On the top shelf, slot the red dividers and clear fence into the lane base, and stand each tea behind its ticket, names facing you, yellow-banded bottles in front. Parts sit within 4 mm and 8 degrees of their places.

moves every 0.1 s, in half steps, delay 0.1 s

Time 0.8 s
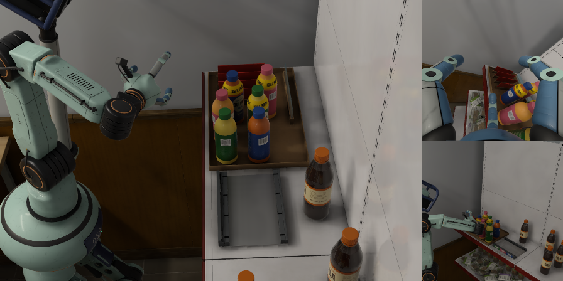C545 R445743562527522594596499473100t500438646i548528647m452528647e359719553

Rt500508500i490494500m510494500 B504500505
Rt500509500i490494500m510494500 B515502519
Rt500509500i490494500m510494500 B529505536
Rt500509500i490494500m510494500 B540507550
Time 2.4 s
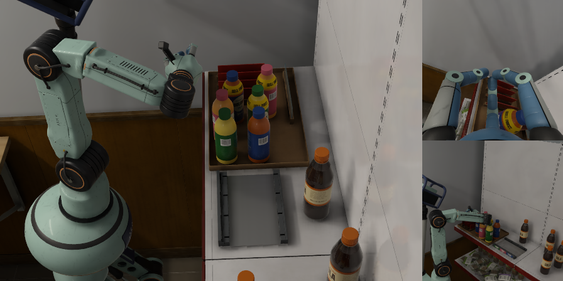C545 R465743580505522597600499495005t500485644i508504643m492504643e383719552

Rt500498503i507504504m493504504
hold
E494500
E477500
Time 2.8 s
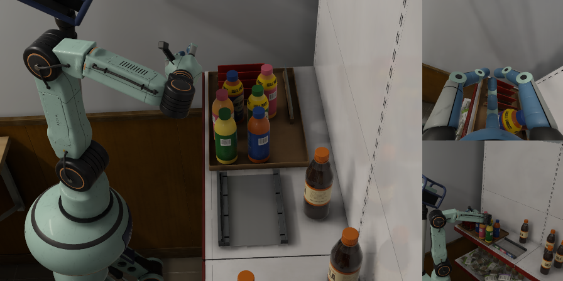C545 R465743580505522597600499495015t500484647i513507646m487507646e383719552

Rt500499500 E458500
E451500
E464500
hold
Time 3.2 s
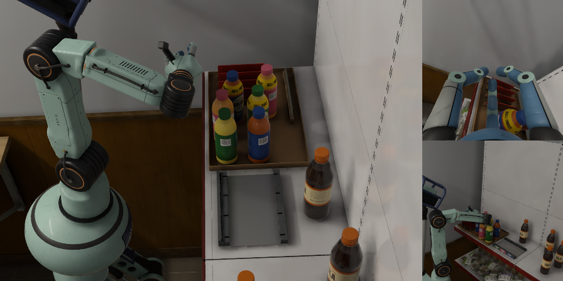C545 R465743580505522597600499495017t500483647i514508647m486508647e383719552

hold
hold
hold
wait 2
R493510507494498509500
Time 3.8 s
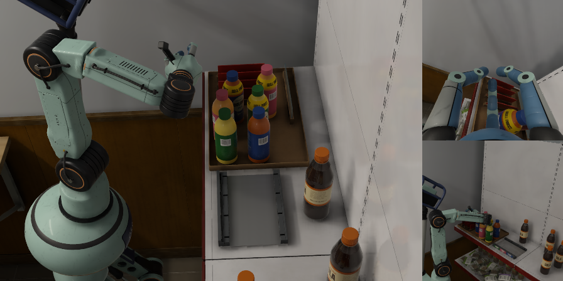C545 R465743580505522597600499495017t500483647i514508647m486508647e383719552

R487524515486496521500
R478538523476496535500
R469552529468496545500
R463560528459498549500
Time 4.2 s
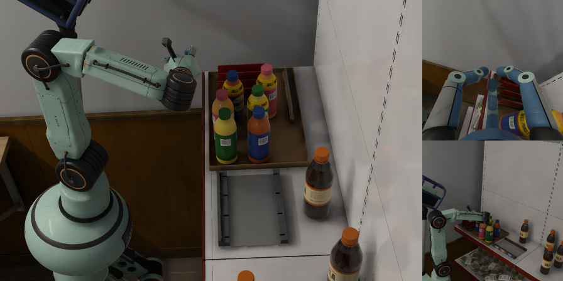C545 R460752584495538593597523496017t500483647i514508647m486508647e381719550

R462562522449502551500
R462562512444508548500
R464560503441514542500
R470554494437518533500
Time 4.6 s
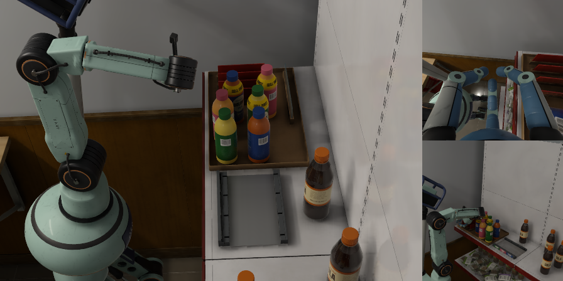C545 R452766587481567572583550476017t500483647i514508647m486508647e378719547

R477550488434522525500
R488542482436530515500
R497534476436536505500
R511520473439540492500
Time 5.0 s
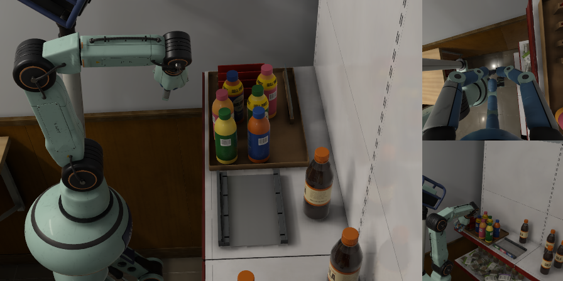C545 R449776582483591537567538437017t500483647i514508647m485508647e375719541

R524506477445542478500
R537490482453546467500
R547474489465546456500
R555456501477544447500
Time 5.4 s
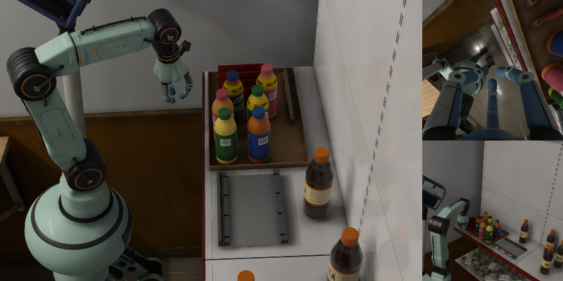C545 R457775577512599504545499411017t500483647i514508647m485508647e375720532

R558442513490542441500
R554428526502538438500
R547422533513530440500
R536424538520522447500
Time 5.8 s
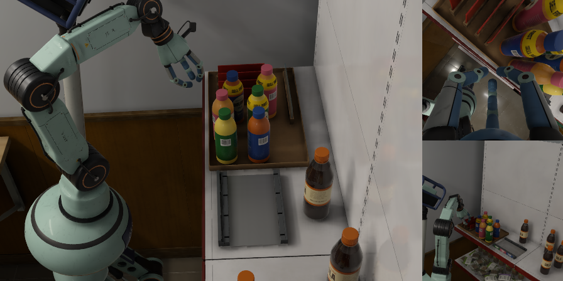C545 R470760581552585496514486402017t500483647i515508647m485508647e377721524

R528428537524518455500
R518444529520512467500
R510464520514506479500
R504482509508502488500
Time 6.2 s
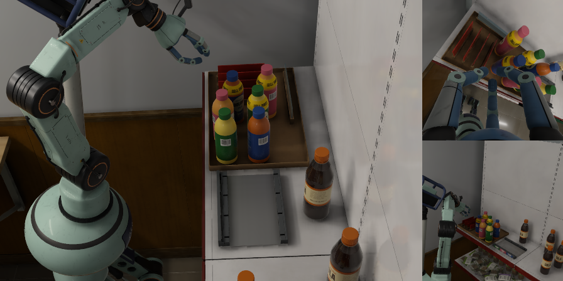C545 R475747588572569501502499400017t500483647i514508647m485508647e380722520

R500496502
hold
hold
hold
R508516498
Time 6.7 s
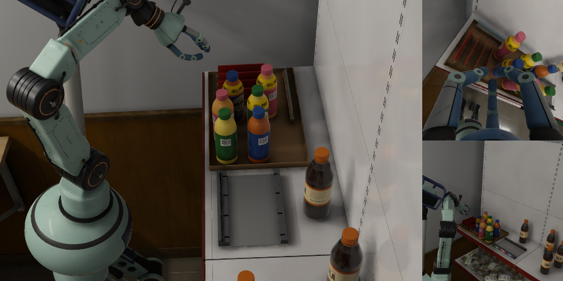C545 R475746589573568502502500400017t500483647i514508647m485508647e380722519

R514532497
R521546494
R525554493
R525556493500502500500
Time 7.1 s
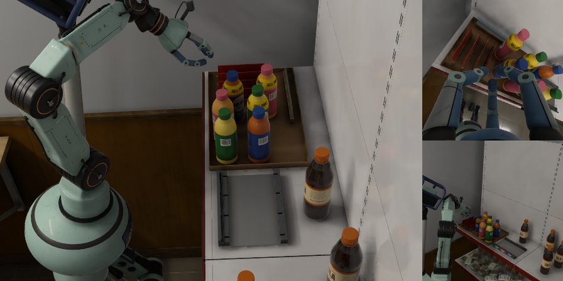C545 R479754588573568502502500400017t500483647i514508647m485508647e378722522

R525558493
R525558493
R525556495
R522548496
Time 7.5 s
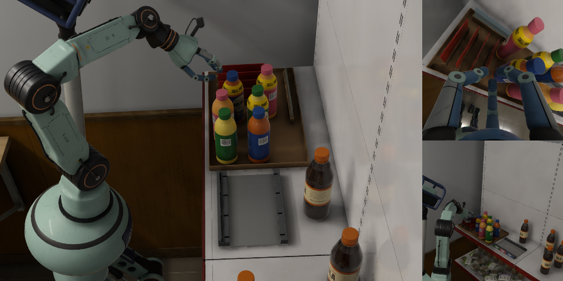C545 R484766586573568501501500400017t500483647i514508647m485508647e377721526

R517538495
R509522496502500500500
hold
hold
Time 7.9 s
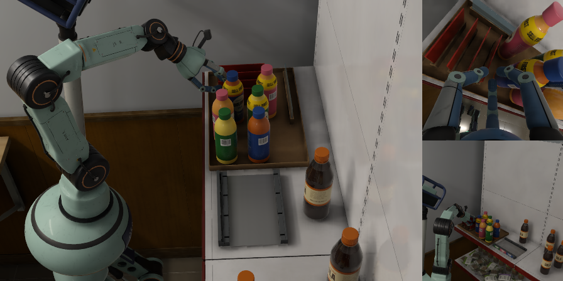C545 R488773586573568501501501400017t500483647i514508647m485508647e378720528

hold
R507506503498502500500
R513516504
R513522504
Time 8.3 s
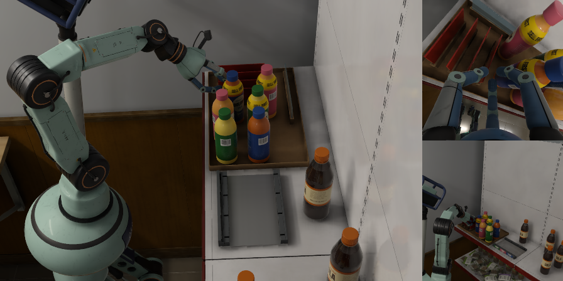C545 R488774586573568500500500400017t500483647i514508647m485508647e379720529

R506526501
R500526502
R498526500
R500526500
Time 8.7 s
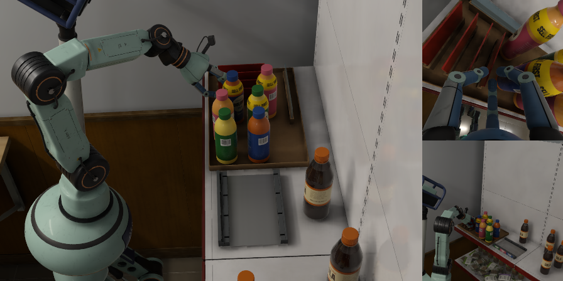C545 R490780586573568500500500400017t500483647i514508647m485508647e380720530

R500522500
R500514500
hold
hold
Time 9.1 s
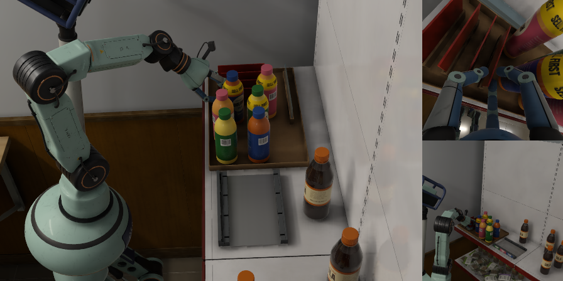C545 R490783586573568500500500400017t500483647i514508647m485508647e381720531

hold
Rt500505500i495498500m505498500
hold
Rt500506500i495497500m505497500
Rt500505500i495497500m505497500
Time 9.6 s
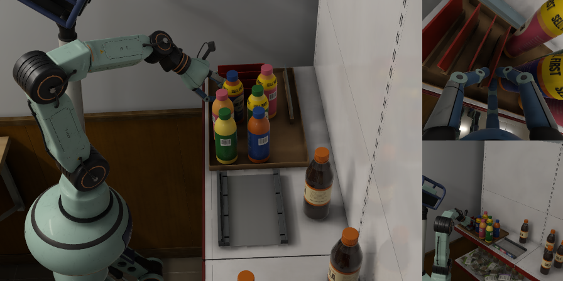C545 R490783586573568500500500400009t500487647i511507647m489507647e381720531

Rt500506500i495497500m505497500
Rt500500499i495497499m505497499
Rt500506497i493495496m507495496
Rt500517490i482488486m518489486
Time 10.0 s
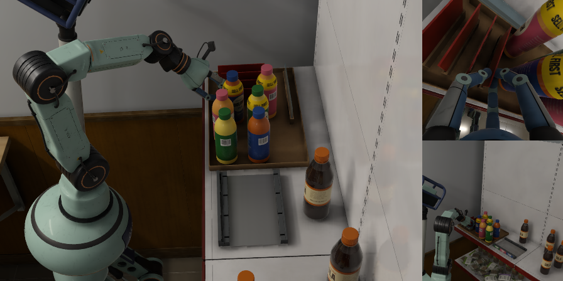C545 R490783586573568500500500400003t500488648i507505648m493505648e381720531

Rt500526484i473483476m527484476
Rt500527481i471482473m529483473
R500494500t500526482
R500484500t500525483
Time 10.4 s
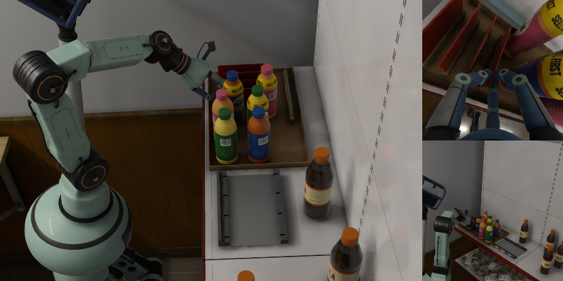C545 R490783587573568500500500400000t500491646i505504646m495504646e381720531

R500468500
R500452500
R504434499
R510416500
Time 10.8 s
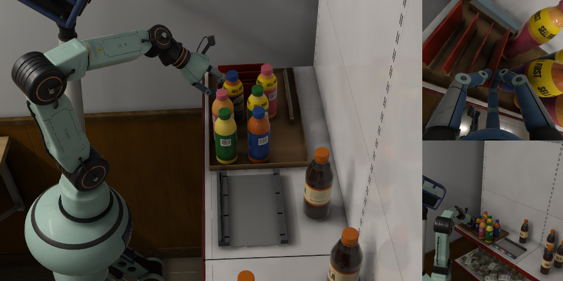C545 R490775586573568500500500400000t500491646i505504646m495504646e380720530

R515402501
R516394501
R518396496
R518402486
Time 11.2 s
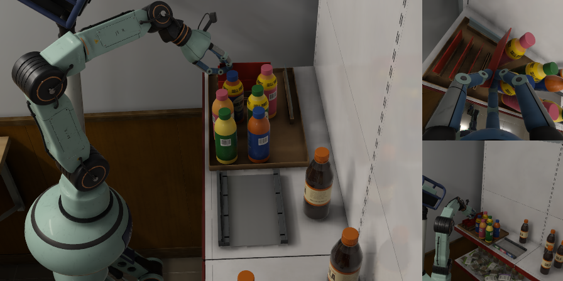C545 R493754586573568500501500400000t500491646i505504646m495504646e381720531

R517416472
R513434455
R509456433
R507472411
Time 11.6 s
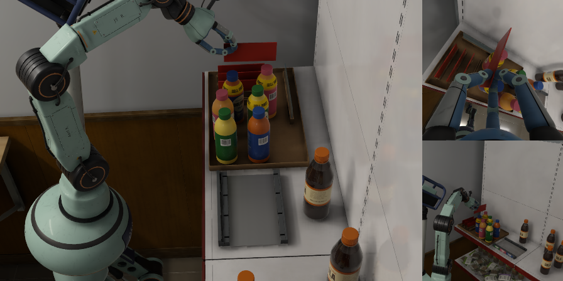C545 R496737579573569501501500400000t500491646i505504646m495504646e380719534

R504486399
R503492391
R502496389
R504496385
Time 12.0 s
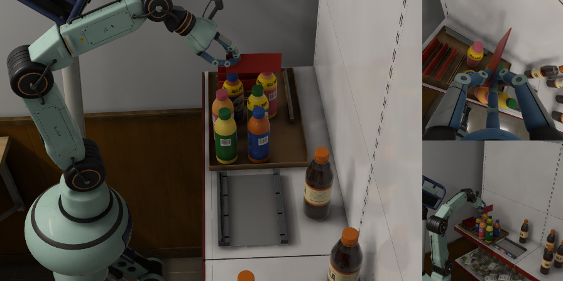C545 R497734557573568501501500400000t500491646i505504646m495504646e370720541

R504496387
R502498389
R502500385
R501500384500502500500
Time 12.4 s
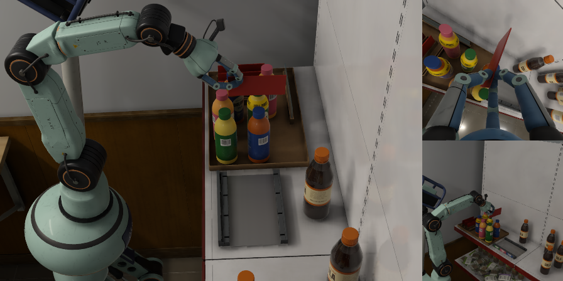C545 R498733533573568501501500400000t500491646i505504646m495504646e374719553

R502500385
R502502387
R500504388
R498504388
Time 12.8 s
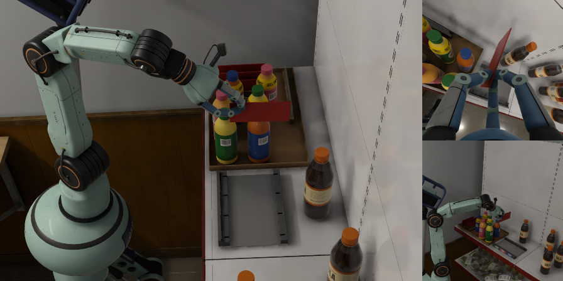C545 R498734509573568501501500400000t500491646i505504646m495504646e387719554

R498504388
R500504388
R500508390
R499512394
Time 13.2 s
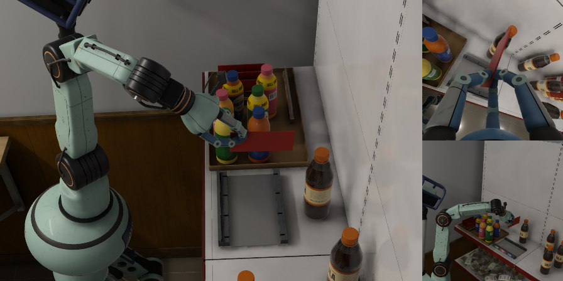C545 R498734485573568501501500400000t500491646i505504646m495504645e400720544

R495522405
R491536422
R489554447
R485574466
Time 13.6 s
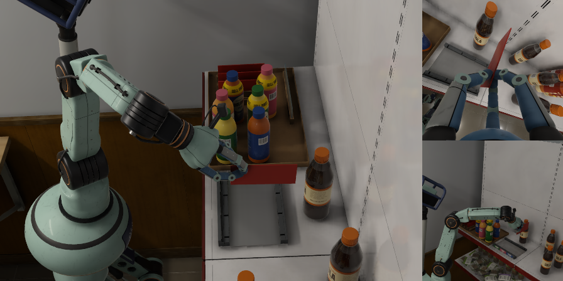C545 R497740465573568501501500400000t500491646i505504646m495504645e405721534

R482590483
R480602492
R484598499
R486592503
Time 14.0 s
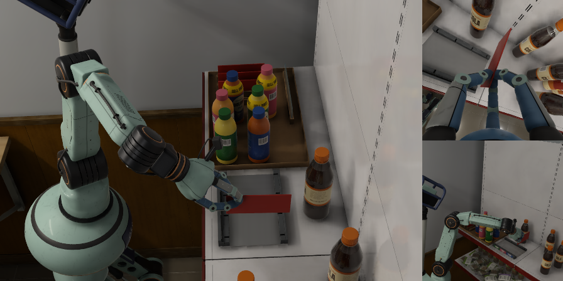C545 R494760462573568500501500400000t500491646i505504646m495504645e403721536

R492576502
R496560501
R498538500
R498516500
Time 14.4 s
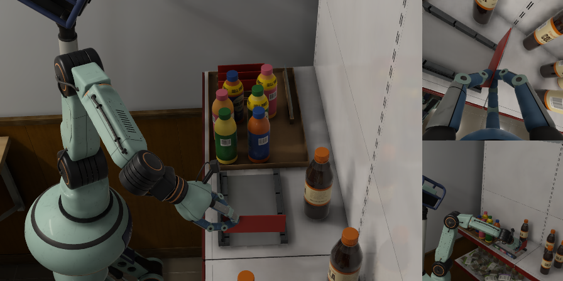C545 R492776462573568500501500400000t500491646i505504646m495504645e404721536

hold
hold
hold
R500500500
R502504502500498498500
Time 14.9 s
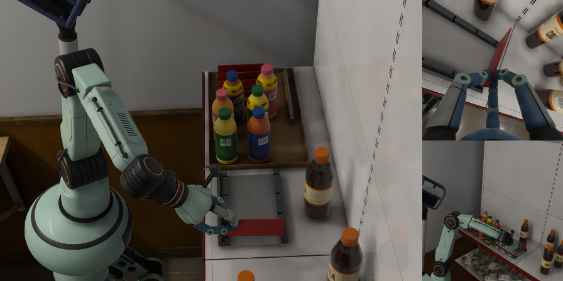C545 R492777462573568500501500400000t500491646i505504646m495504645e404721536

R503508505499498496500
R501510506497498495500
R501510506497498495500
R500508502
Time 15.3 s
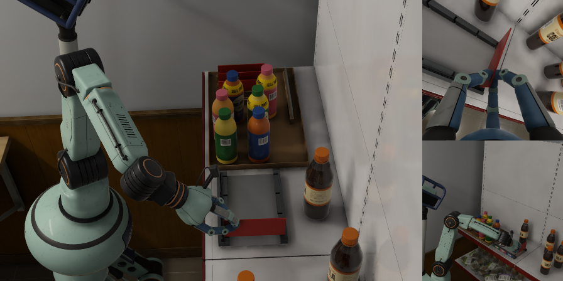C545 R492778463575566500502498400000t500491646i505504646m495504645e403721536

R500510500
R500510500
R500510500
R500512500
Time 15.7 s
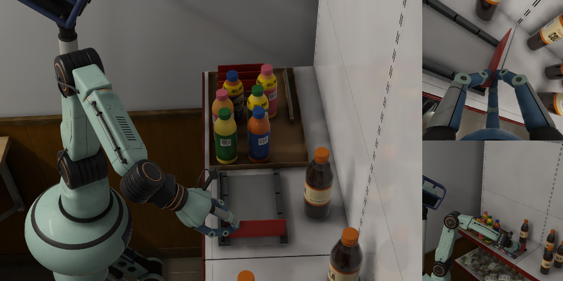C545 R493780463576565501502498400000t500491646i505504646m495504645e404721536

R500512500
R502514500
R502514500
R504514501
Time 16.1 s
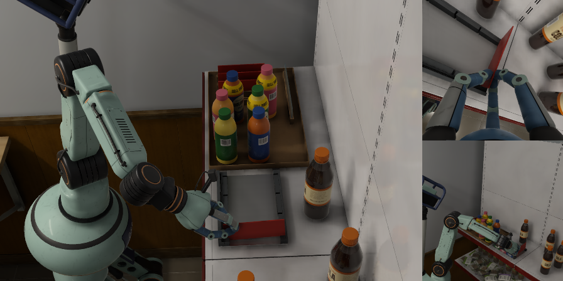C545 R492783463576565500502498400000t500491646i505504646m495504645e404721536

R506512501
R502500500500500500500
R504500499
hold
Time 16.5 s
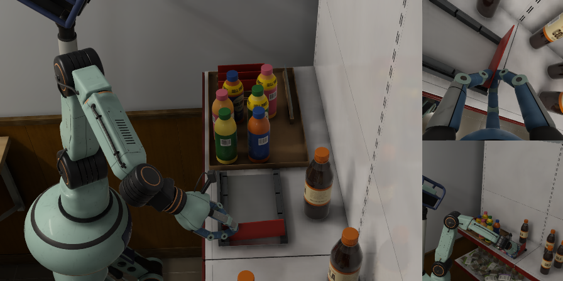C545 R492783463576565500502498400000t500491646i505504646m495504645e404721536

hold
hold
R504502499
hold
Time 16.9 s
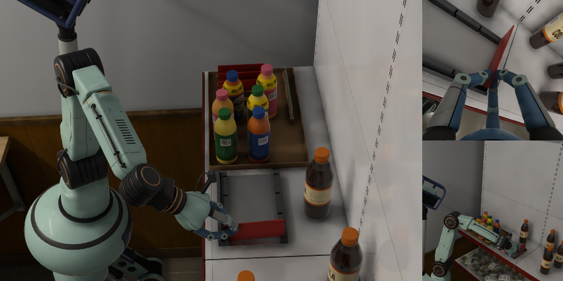C545 R492783463576565500502498400000t500491646i505504646m495504645e404721536

R508504500500500502500
R510508500
R510510500502500502500
R510514500
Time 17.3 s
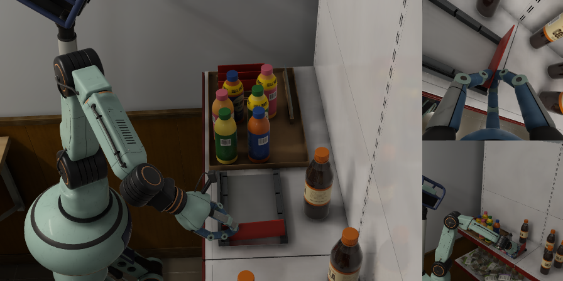C545 R492783463576565501502498400000t500492646i505504646m495504645e404721536

hold
R504502499500500500500
hold
hold
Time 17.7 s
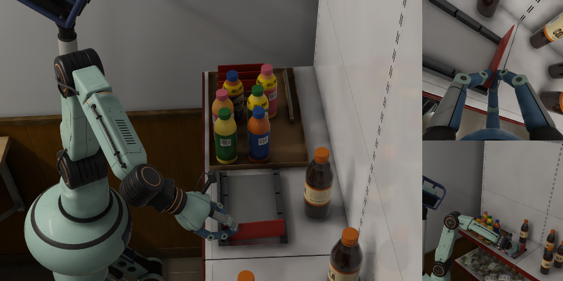C545 R492783463576565501502499400000t500492646i505504646m495504645e404721536

hold
hold
hold
R506492499
R504482499
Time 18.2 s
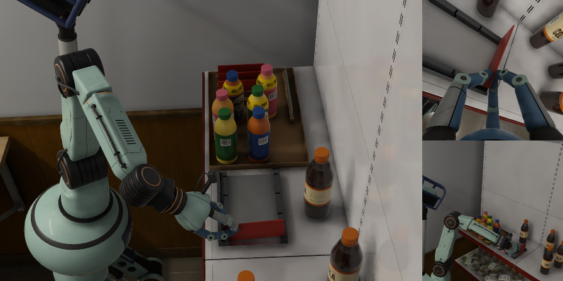C545 R492782463576565501502499400000t500492646i505504646m495504645e404721536

R504476499
R502478500
R500486500
hold
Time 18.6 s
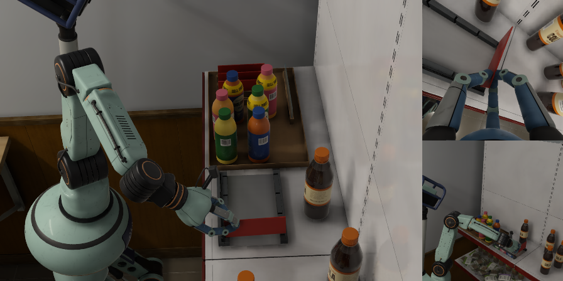C545 R492778463576566501502499400000t500492646i505504646m495504645e403721536

hold
R500498500500500502500
R502494502502500508500
R506490501501500514500
R508490498501500516500
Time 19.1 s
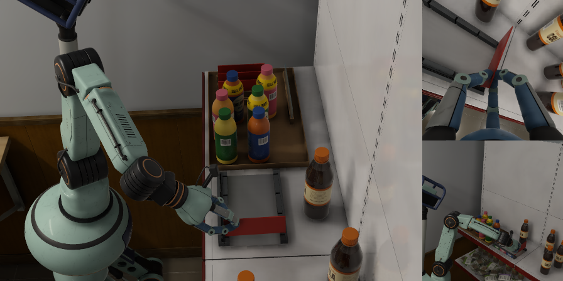C545 R493777463573568501502499400000t500492646i505504646m495504645e404721536

R504498499502500512500
R500506500
R500510500
R500510500
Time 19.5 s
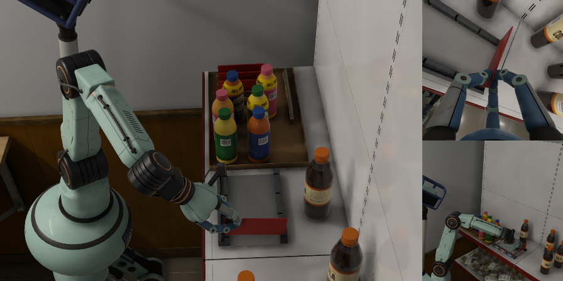C545 R493777463568573502502500400000t500492646i505504646m495504645e405721535

R502508500
R504506501500500498500
R502508502499498494500
R498510500500498492500
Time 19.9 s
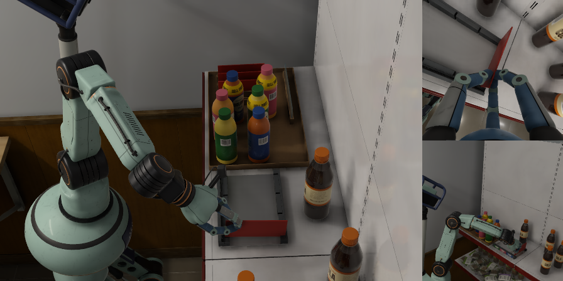C545 R494779463569573502502500400000t500492646i505504646m495504645e405721534

R498510498500500492500
R498510498499502494500
R498512500499500496500
R498512502
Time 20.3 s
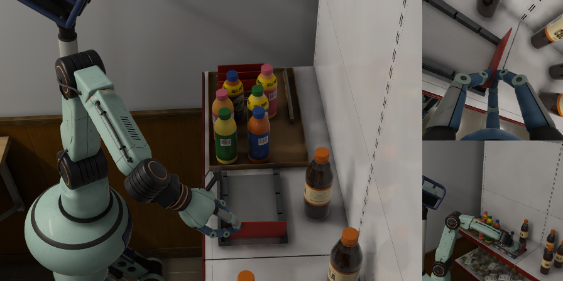C545 R493781463572569501502500400000t500492646i505504646m495504645e404721535

R500510500
R500510500
R500508500
hold
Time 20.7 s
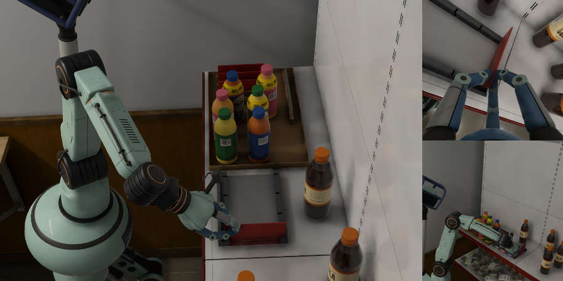C545 R493783463573569502503500400000t500492646i505504646m495504645e405721535

R500504500
hold
hold
R500500500
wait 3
Rt500518489i479487483m521487483
Rt500505497i493496496m507496496
Rt500499500i502501500m498501500
Rt500497500i504501500m496501500
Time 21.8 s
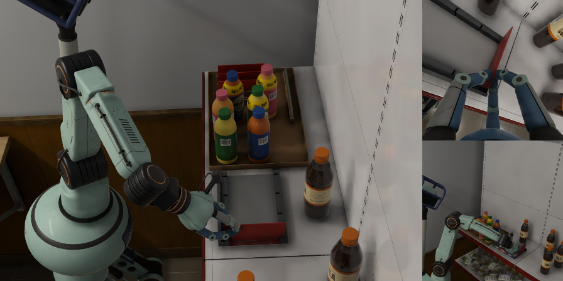C545 R493783463573569502503500400000t500490646i506505646m495505646e405721535

Rt500495500i506503500m494503500
Rt500493500i507503500m492503500
Rt500494500i506502500
Rt500498501m496501501
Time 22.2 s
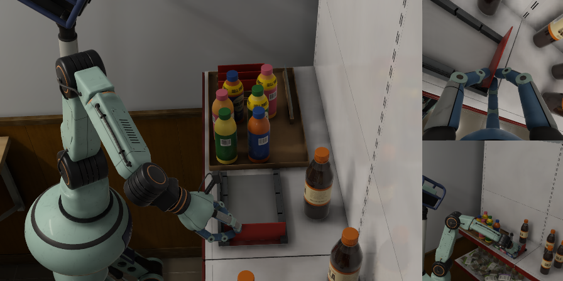C545 R493783463573569502503500400014t500484646i512508646m488508646e405721535

Ri502500501
Rt500501500
hold
hold
R500484500
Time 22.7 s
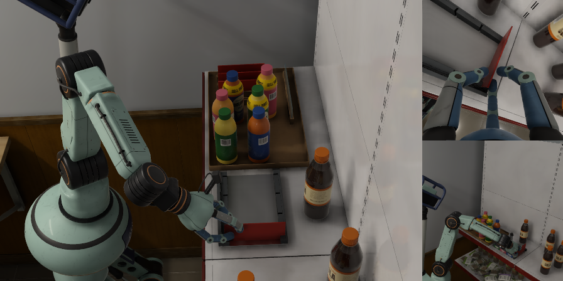C545 R493783463573569502503500400018t500483647i515508647m485508647e405721535

R502468500
R502458502
R503452505
R512454520
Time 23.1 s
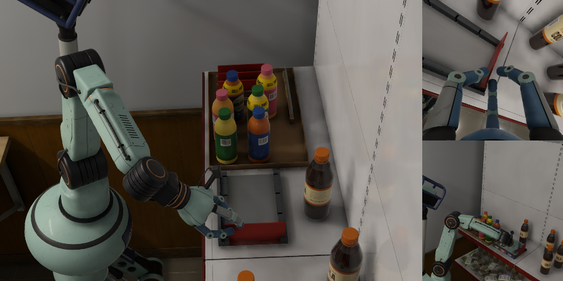C545 R493776463573569502503500400018t500483646i515508647m485508647e404721536

R526460538
R540456557
R547450572
R551446580
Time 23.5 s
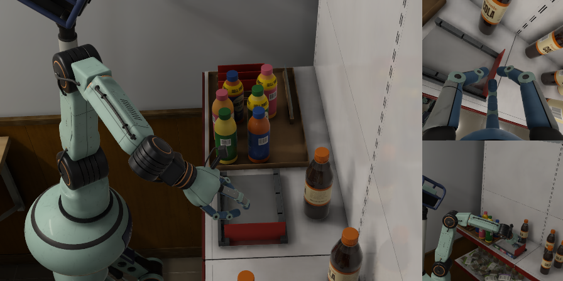C545 R499767473572569502503500400018t500483646i515508647m485508647e401720542

R553442583
R554440585
R551444584
R546448589
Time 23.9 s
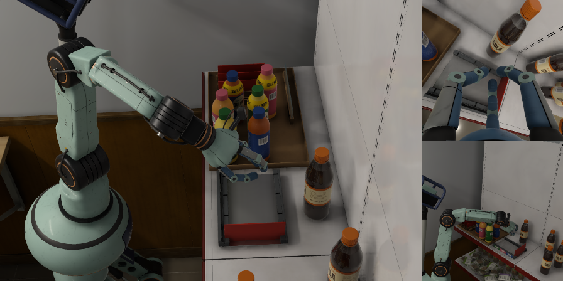C545 R510754491572569501502500400018t500483646i515508647m485508647e399719545

R536454597500502498500
R519466604
R506476611
R494484611
